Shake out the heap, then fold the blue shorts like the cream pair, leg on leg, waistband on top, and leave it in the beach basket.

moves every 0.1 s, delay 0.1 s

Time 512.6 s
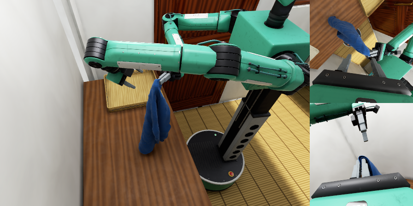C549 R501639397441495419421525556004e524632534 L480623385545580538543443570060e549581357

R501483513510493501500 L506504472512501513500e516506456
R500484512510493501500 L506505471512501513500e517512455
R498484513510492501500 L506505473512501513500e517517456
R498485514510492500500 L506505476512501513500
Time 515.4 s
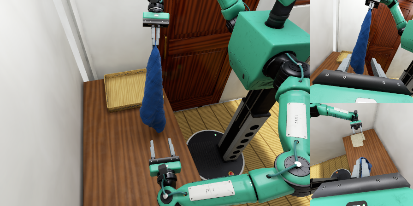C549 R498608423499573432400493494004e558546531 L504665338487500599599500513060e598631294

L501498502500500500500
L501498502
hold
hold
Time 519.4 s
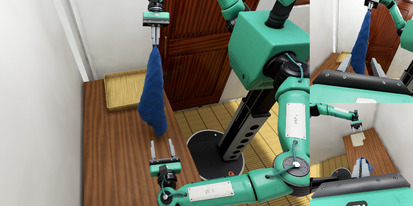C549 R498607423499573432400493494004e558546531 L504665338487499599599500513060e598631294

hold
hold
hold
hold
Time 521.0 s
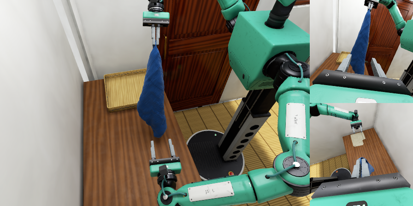C549 R498607423499573432400493494004e558546531 L504665338487499599599500513060e598631294

hold
hold
hold
hold
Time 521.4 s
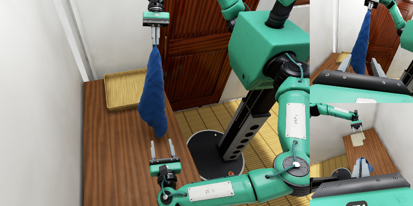C549 R498607423499573432400493494004e558546531 L504665338487499599599500513060e598631294

hold
hold
hold
hold
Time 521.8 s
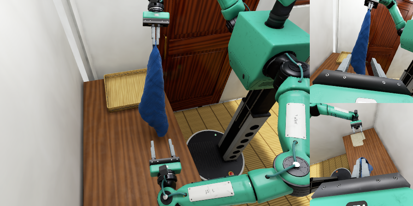C549 R498607423499573432400493494004e558546531 L504665338487499599599500513060e598631294

hold
hold
hold
hold
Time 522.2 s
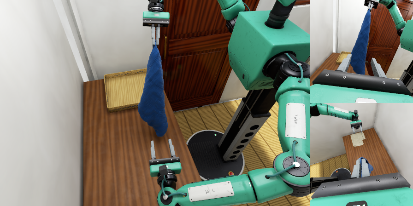C549 R498607423499573432400493494004e558546531 L504665338487499599599500513060e598631294

R500499502500503500500 L503498502
R498499501501507500500e500499496 L504499503500499500500
R497498499502511499500e502496493 L506499505500498500500
R496498498502515499500e505493489 L507500506500497500500
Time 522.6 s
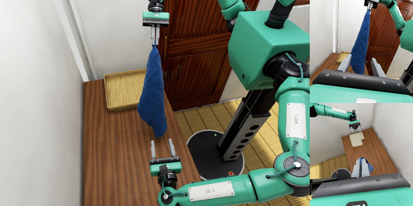C549 R497608423496573432400493499004e558545530 L505665339487499599599500513060e599630294

R496498498502517499500e508491486 L507500506
R496498499503517499500e508491484 L507500506499497500500
R495498499503517498500e508490481 L506500507
R494498499503517499500e509490479 L506500507500497500500
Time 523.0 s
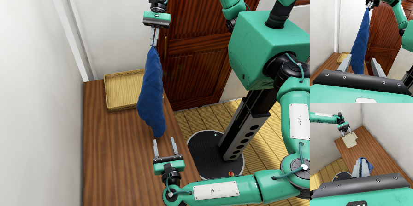C549 R495607421483576437402495521004e562541526 L507666340483500599599500517060e603630292

R494499500503517499500e510490478 L506501507
R494498500503517499500e510491477 L506500507500497500500
R495498500502517499500e510491475 L506500507
R496498501502517499500e511492474 L507500506500497500500
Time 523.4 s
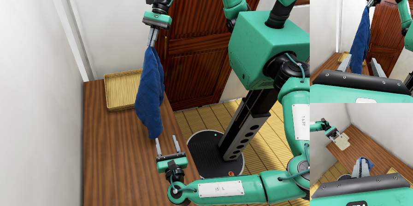C549 R491607420469579448411496546004e569535515 L509666343479500598598500521060e607629290

R496498502503517499500e510494474 L507500507
R496497501503517498500e509495473 L506500508500497500500
R495498501503518498500e508496473 L506501508
R495499502502518499500e507498474 L506501507500497501500
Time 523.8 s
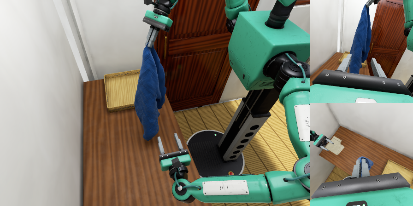C549 R489607420460582459425496566004e574532505 L511667346475500597597500525060e611629289

R496498502502517500500e507499476 L506501507
R496498502501517500500e506500476 L506500508500498500500
R497497502500517500500e506500475 L506500509499498500500
R496497502500517500500e504501477 L506500508499498500500
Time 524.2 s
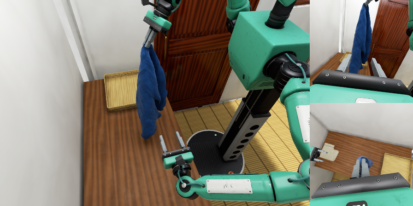C549 R487607419452583472444496583004e578531496 L513668348472499596596500528060e614629289

R496497502500518501500e501503479 L506500508500498500500
R496498502500518501500e499505481 L505501508500498500500
R497498502500517501500e498505481 L505501509500498500500
R497498502500517500500e497506481 L506501509500498500500
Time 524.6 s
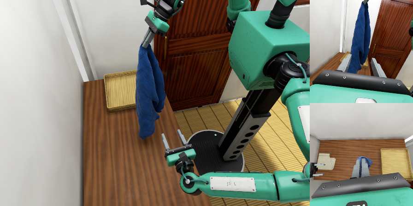C549 R484606419446583485466496594004e579532489 L515669351469500595595500531060e616629288

R497498503500517500500e496507481 L506501509500498500500
R497497503500518500500e495508482 L506501509500498500500
R498497502500517501500e494508483 L505500510500498500500
R498498502500517501500e492509483 L505501510500498500500
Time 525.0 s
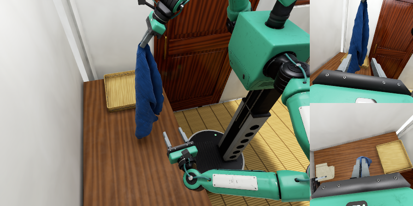C549 R483606420445583498491496599004e578534483 L517669354466500594594500534060e618629288

R498498503500517500500 L505501510500498500500
R497497503500517500500e490510484 L506501509500498500500
R498497503501517500500e487512487 L506501509500498500500
R499498503501517500500e485513488 L505501509
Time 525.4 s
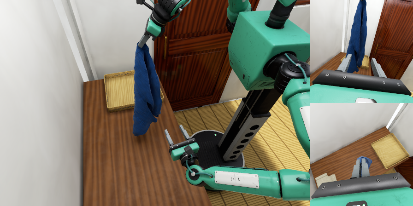C549 R481606420445583510512496599004e577536478 L518670357464499593593500536060e620629287

R499498503500514501500 L504501509499499500500
R500498502500510501500e490509492 L503500507
R501498502500505500500 L503499505500499500500
R502498503500502500500
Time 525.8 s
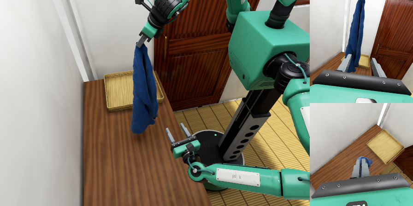C549 R480606420448583522532495595004e572540475 L520671360462500593593500538060e621629287

hold
R502498502
hold
hold
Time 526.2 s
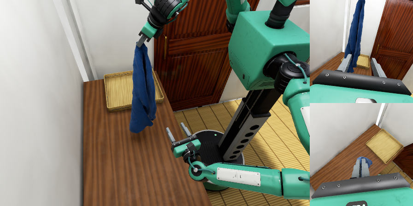C549 R480606420449583522533496594004e572540475 L520671360462500592592500538060e621629287

L501499501
hold
hold
hold
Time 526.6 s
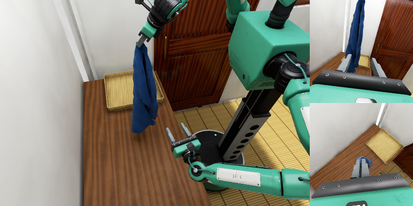C549 R480606420449583522533495594004e572540475 L520671360462500592592500538060e621629287

hold
hold
hold
hold
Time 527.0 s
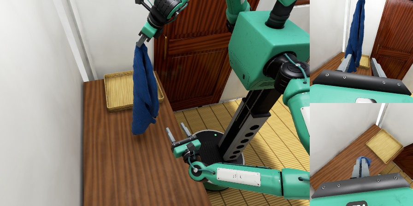C549 R480606420449583522533495594004e572540475 L520671360462500592592500538060e621629287

hold
hold
hold
hold
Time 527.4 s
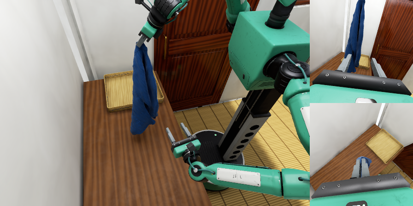C549 R480606420449583522533495594004e572540475 L520671360462500592592500538060e621629287

hold
hold
hold
hold
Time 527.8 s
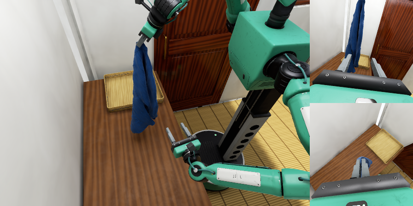C549 R480606420449583522533495594004e572540475 L520671360462500592592500538060e621629287

hold
hold
hold
hold
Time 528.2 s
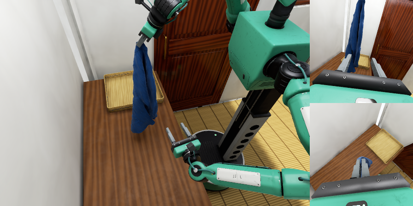C549 R480606420449583522533495594004e572540475 L520671360462500592592500538060e621629287

hold
hold
hold
hold
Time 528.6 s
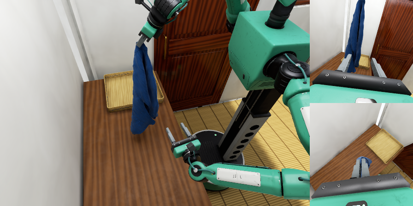C549 R480606420449583522533495594004e572540475 L520671360462500592592500538060e621629287

hold
hold
hold
hold
hold
